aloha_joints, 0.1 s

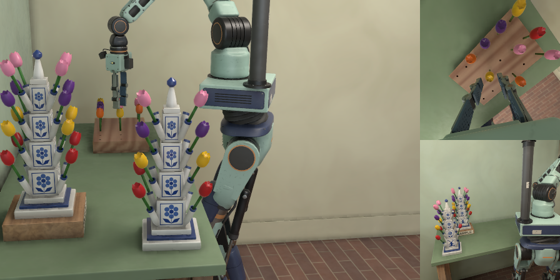R joints 52 47 53 116 -55 46 42, 455 -81 158, 0 0 -100, -14 -99 0, 42. Torso joints 425. Base. Camera -263 1878 643, 18 -94 -29, -98 -19 3
[0.916, 0.823, 0.916, 2.030, -0.954, 0.796, 0.735, 0.30, 0.425, 0.000, 0.000, 0.000]

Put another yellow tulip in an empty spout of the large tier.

[0.887, 0.867, 0.873, 2.029, -1.014, 0.760, 0.777, 0.30, 0.424, 0.000, 0.000, 0.000]
